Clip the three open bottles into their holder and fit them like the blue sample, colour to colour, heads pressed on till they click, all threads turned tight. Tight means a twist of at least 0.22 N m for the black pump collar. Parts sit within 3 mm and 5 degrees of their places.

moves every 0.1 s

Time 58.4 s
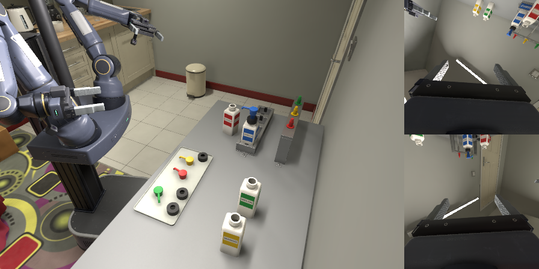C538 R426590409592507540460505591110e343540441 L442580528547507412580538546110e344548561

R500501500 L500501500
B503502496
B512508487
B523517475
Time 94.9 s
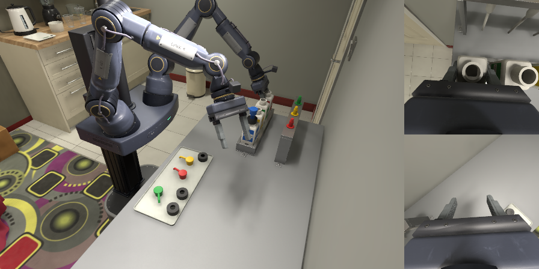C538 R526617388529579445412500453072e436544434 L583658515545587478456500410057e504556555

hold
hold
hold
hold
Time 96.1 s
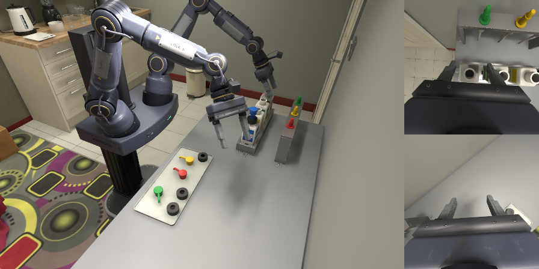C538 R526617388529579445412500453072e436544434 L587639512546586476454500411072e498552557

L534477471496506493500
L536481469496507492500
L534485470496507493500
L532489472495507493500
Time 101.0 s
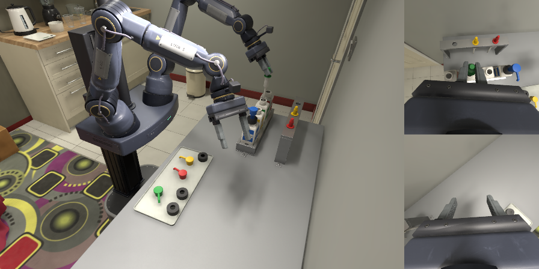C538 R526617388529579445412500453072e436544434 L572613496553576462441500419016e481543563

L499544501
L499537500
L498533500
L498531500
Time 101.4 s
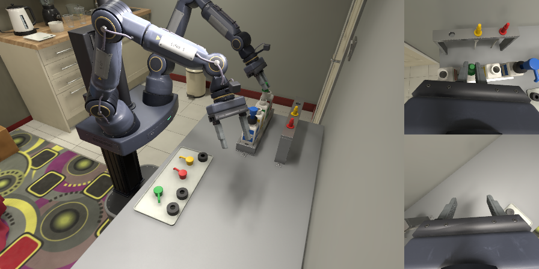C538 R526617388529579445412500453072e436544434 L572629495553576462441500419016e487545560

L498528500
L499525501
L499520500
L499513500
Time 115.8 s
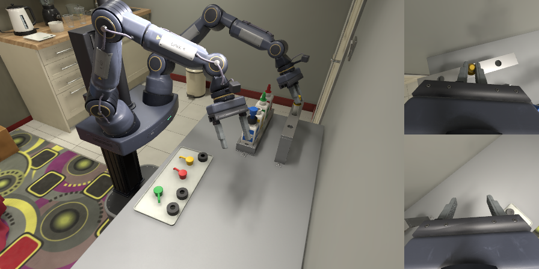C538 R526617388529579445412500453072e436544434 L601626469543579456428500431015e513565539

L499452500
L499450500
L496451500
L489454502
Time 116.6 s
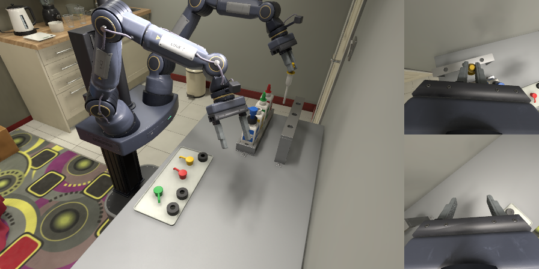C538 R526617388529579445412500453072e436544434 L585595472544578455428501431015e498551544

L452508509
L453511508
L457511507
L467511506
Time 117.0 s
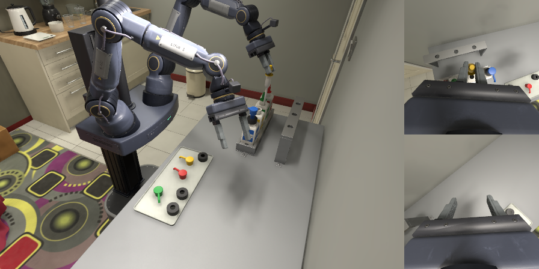C538 R526617388529579445412500453072e436544434 L566600475544578455428501431015e485544554

L480509504
L490506502
hold
hold
hold
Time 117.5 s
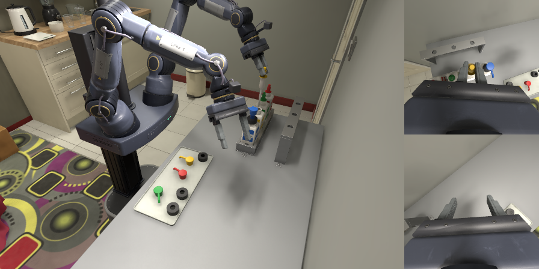C538 R526617388529579445412500453072e437544434 L562601476543579456428500431015e482542556

L499511500
L500522499
L500536499
L499543500
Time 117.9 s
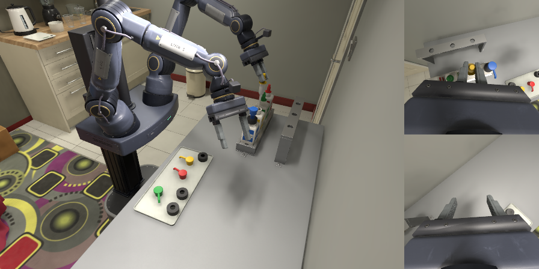C538 R526617388529579445412500453072e436544434 L563610475543579456428500431015e484543555

L498543501
L499538501
L499534501
L499529501
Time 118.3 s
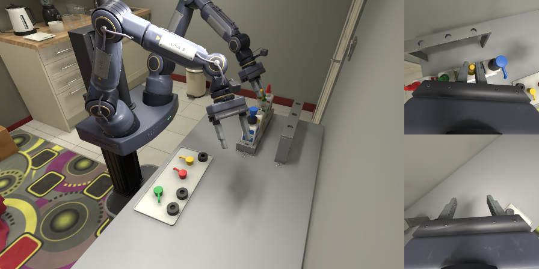C538 R526617388529579445412500453072e436544434 L563627475543579455428500431015e489545551

L498528500
L498526500
L499520500
L499513500
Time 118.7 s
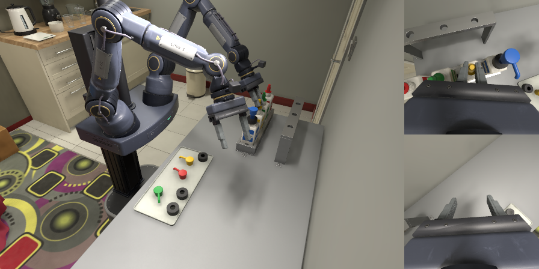C538 R526617388529579445412500453072e436544434 L563638475543579455428500431015e493547548

L499506501
hold
hold
L499501500
R498501499 L499501500500500500521
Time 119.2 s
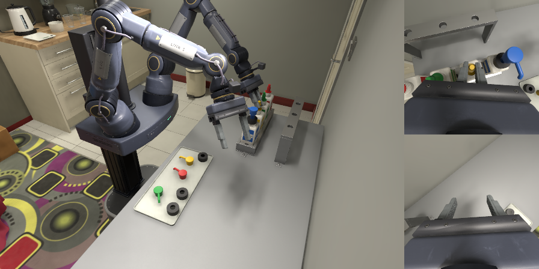C538 R526617388529579445412500453072e436544434 L562639476543579455428500431015e493548548

R492500494500502500500
R485500487500504500500 L499500500
R475499478500507500500 L499491500
R468498470500509500500 L499480500
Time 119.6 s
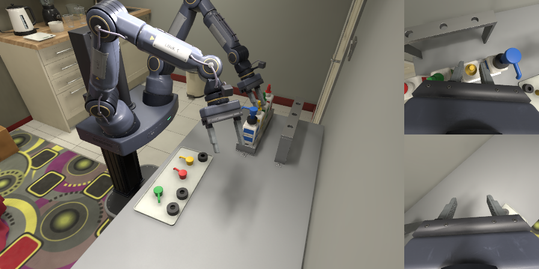C538 R518616380525579443408500460072e434543433 L563637476543579455428500431036e493547548

R462498466500511500500 L497467499
R461499465500511500500 L494459495500502500520
R461499465500511500500 L486460485500506500500
R461499464500511500500 L478467474500509500500
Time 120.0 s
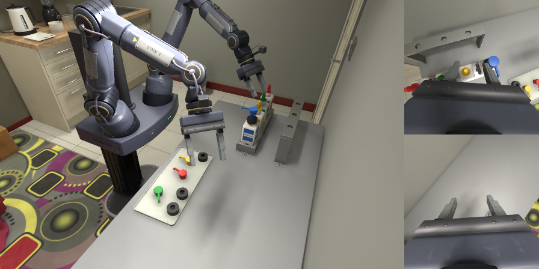C538 R502616365515579440403500475072e427542430 L559620471540578453424500435056e487544552

R460498464500511500500 L470484464500512500500
R460498464500511500500 L466500460499513500500
R461498465500512500500 L466513461499514500500
R462498465500511500500 L466518462499514499500
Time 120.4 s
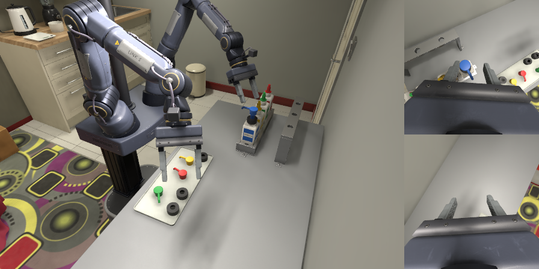C538 R485615349505579439400500492072e422542426 L545621454531578446413500451056e488545548

R461498464499511500500 L465521461499514499500
R461500465499511500500 L466520461499513500500
R462502468500511500500 L466521462499513500500
R466503471500510500500 L466521463499514500500
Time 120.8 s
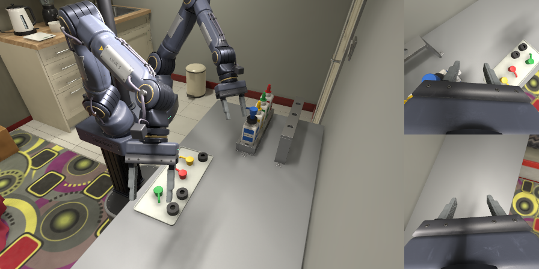C538 R469615334495579439400500508072e420543423 L530630437520577440405500469056e493548539

R475505479500507501500 L466521463499514500500
R484507487500504501500 L466521463499513500500
R493505495499502500500 L467520464499513500500
R497502499 L466520464499514500500
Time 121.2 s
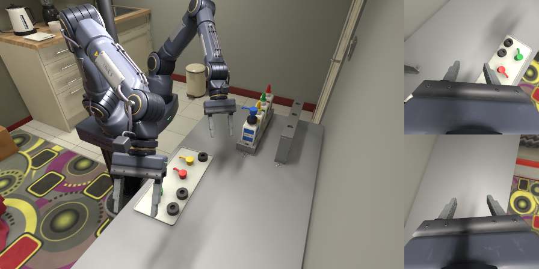C538 R464617328491579439401500514072e421544421 L516639420507577437401500490056e498554526

L467520465499513500500
L467520464499513500500
L466520464499513500500
L466521464499513500500
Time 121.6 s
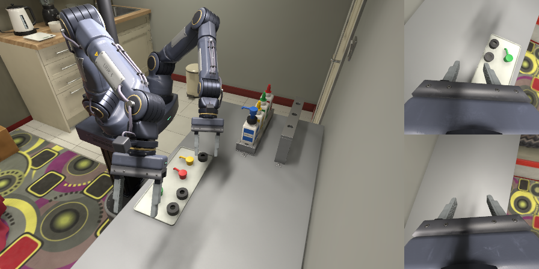C538 R464617328491579439401500514072e421544421 L501647404494577436400500509056e502563512

L467520465499513500500
L466521465499514500500
L466521465499514500500
L467521465499513500500
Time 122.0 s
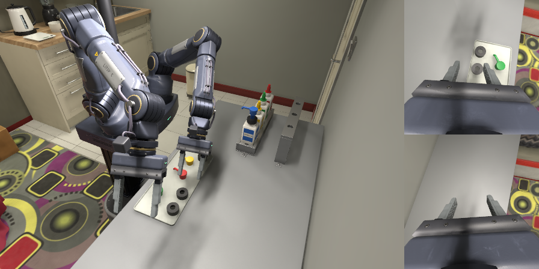C538 R464617328491579439401500514072e421544421 L487657388481576438405500530056e504577497

L470521468499512500500
L472523471499511500500
L480520480499507500500
L487515489499504500500
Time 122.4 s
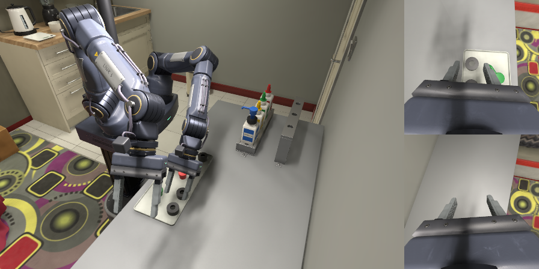C538 R464617328491579439401500514072e421544421 L477665376472576441410500543056e501592485

L494508495
L499502499500501500500
hold
L500500502
hold
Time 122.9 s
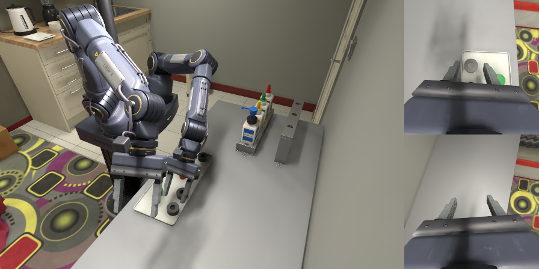C538 R464617328491579439401500514072e421544421 L476667376471576441410500544056e500594483

hold
R500500503 L500500502
L500500503
hold
R499500502
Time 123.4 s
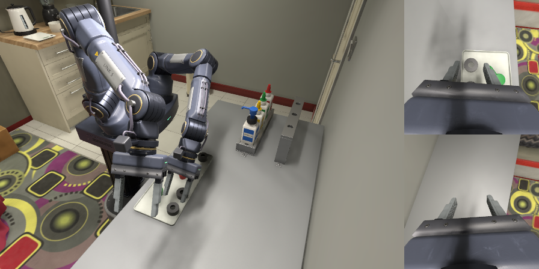C538 R464617329491579439401500514072e421544421 L476667376471576441410500544056e501594483

hold
hold
L497506496
L495513492
L495519492
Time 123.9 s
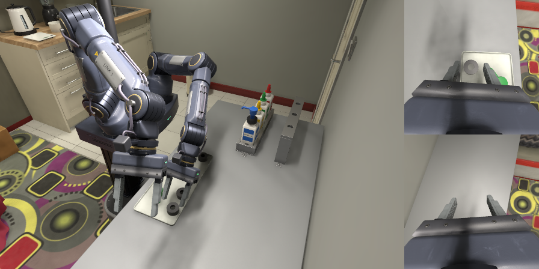C538 R464617329491579439401500514072e421544421 L475670373471576441410500544056e499597481

L497520494499500500492
L498517497
L499511500
hold
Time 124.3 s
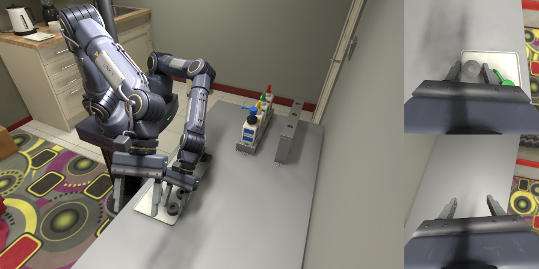C538 R464617329491579439401500514072e421544421 L475676372471575441410500544048e498602479

L499502502
hold
L500501501500500500460
L500500501500500500460
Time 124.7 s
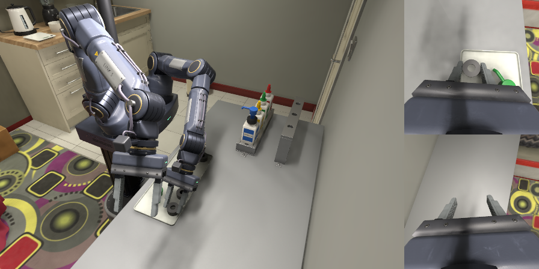C538 R464617329491579439401500514072e421544421 L475677372471575441410500544041e498602479

L499500501500500500490
L499500501500500500490
L500495502500500500490
L501485504
L503472508
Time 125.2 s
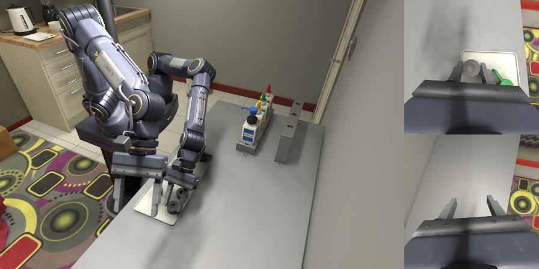C538 R464617329491579439401500514072e421544421 L475674372471575441410500544041e499600480

L506460514
L508454519
L510451522e510467526
L513452525500498500500e510467529
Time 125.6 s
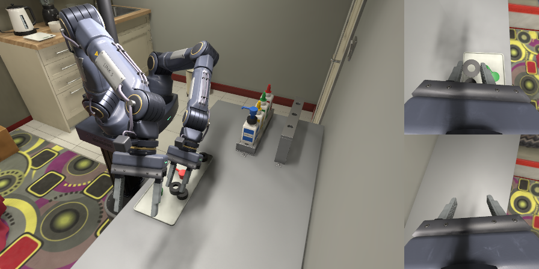C538 R464617329491579439401500514072e421544421 L478654379471575441410500544041e502586489

L516455529500496500500
L521458533500493500500
L525464536501491500500
L528472539501489500500
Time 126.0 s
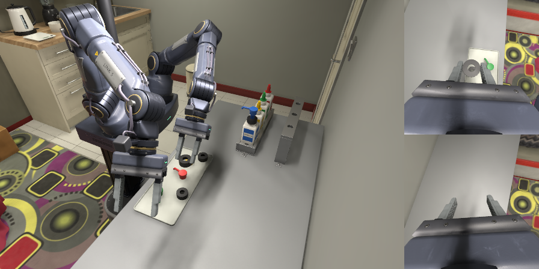C538 R464617329491579439401500514072e421543421 L487636393477575438406500535041e504571504

L532479542500486500500
L533486544500484501500
L534491544500483501500
L537493546500482500500
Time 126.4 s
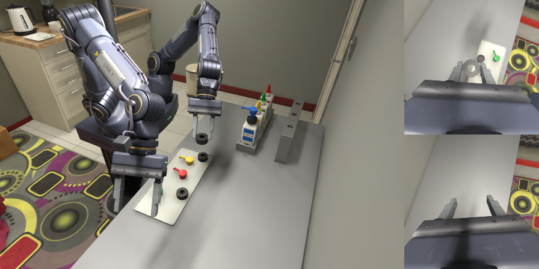C538 R464617329491579439401500514072e421544421 L501629411492575435401499512041e502558523

L536495545500483500500
L537495546500482500500
L536496546501482500500
L536495546501482500500
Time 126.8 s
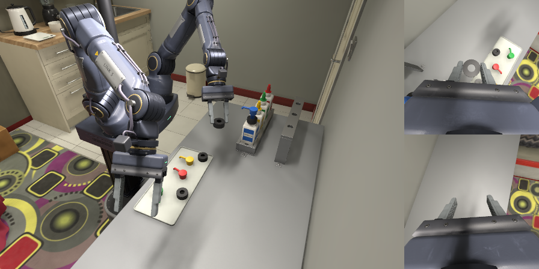C538 R464617329491579439401500514072e421544421 L517627431509575435401499486041e496550538

L536495547500482500500
L535496546500482500500
L537495547501482500500
L536495546501482500500
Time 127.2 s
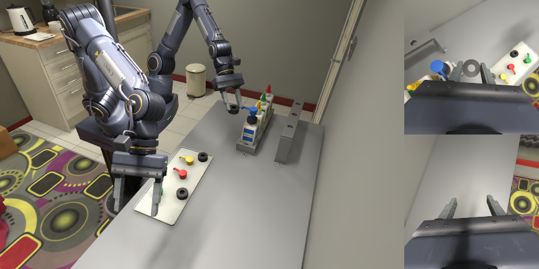C538 R464617329491579439401500514072e421544421 L533624450526576440408499460041e488545549

L536495548500482499500
L535495547500482499500
L535495547500482500500
L535495547500482500500
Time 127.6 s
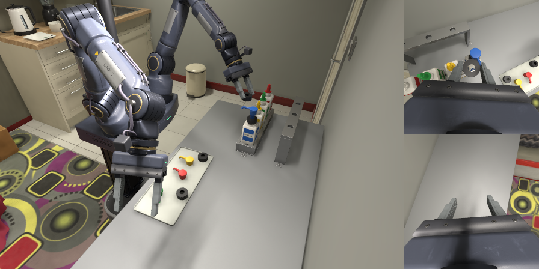C538 R464617329491578439401500514072e421544421 L548622471541575449423499437041e481542556

L535495548501482500500
L535495547501482500500
L535496547500482500500
L535496549500481500500
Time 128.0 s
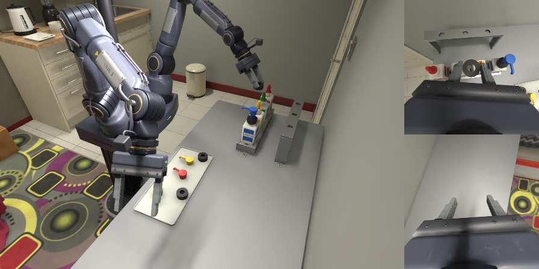C538 R464617329491578439401500514072e421544421 L564620491553576462443499418041e479541559

L534498549500482500500
L533504547500482499500
L531512544500483499500
L524517534500487500500
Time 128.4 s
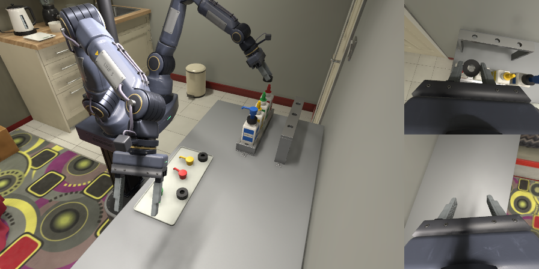C538 R464617329491578439401500514072e421544421 L578621511561576477466499406041e481542558

L513520520501493500500
L504517508501497500500
L500509502500499500500
hold
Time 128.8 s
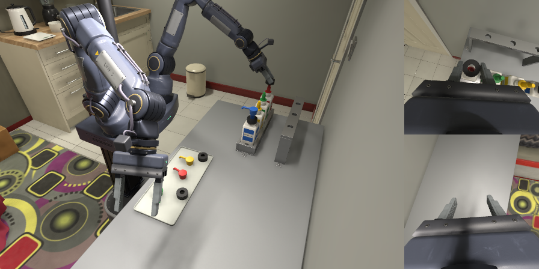C538 R464617329491578439401500514072e421544421 L582627516562576482473499404041e484543556

hold
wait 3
L498501500
hold
L499501500
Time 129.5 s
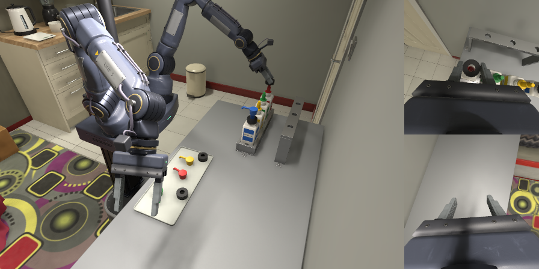C538 R464617329491578439401500514072e421544421 L582628516562576482472499404041e484543556

hold
hold
L500505500
L500510500
L500514500
